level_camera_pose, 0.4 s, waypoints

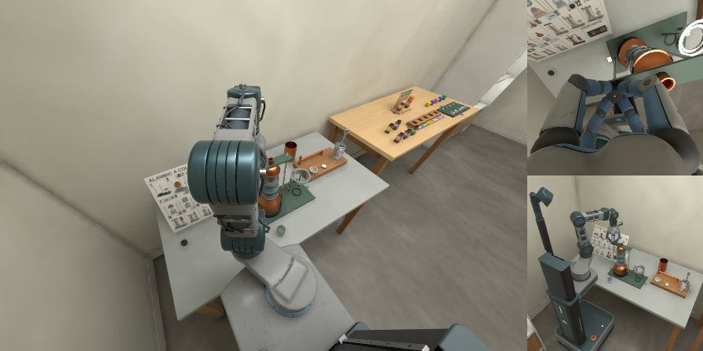R -43 479 469, 0 100 0, 84 0 -54, 21, tips 0 -20 155, 19 0 156, 0 19 156, -20 0 156. Base. Camera 837, 0 75 67, 100 0 0
R489620367500600500584500446021t500500500i500500500m500500500r500500500 B500500500

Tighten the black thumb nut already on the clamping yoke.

R489619367500600500584500445031t500494501i506500500m500506501r494500500
